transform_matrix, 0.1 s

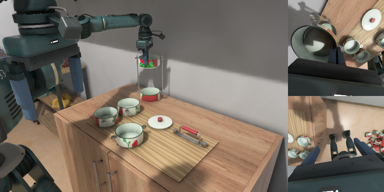R 352 17 383, 0 0 -100, 0 -100 0, 110. L 215 737 237, 0 1 -100, 8 -100 -1, 4. Base. Camera 656 -242 553, -38 82 -43, 91 41 -3
right matrix: 1.000 0.000 0.000 0.352 0.000 -1.000 0.001 0.017 0.000 -0.001 -1.000 0.383; gripper: 0.110
left matrix: 0.997 0.082 -0.004 0.215 0.082 -0.997 0.006 0.737 -0.003 -0.007 -1.000 0.237; gripper: 0.004
base: 0.000 0.000 0.000

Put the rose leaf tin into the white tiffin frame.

right matrix: 1.000 -0.001 0.000 0.352 -0.001 -1.000 0.001 0.017 0.000 -0.001 -1.000 0.383
left matrix: 0.997 0.082 -0.004 0.214 0.082 -0.997 0.009 0.737 -0.003 -0.009 -1.000 0.202; gripper: 0.000
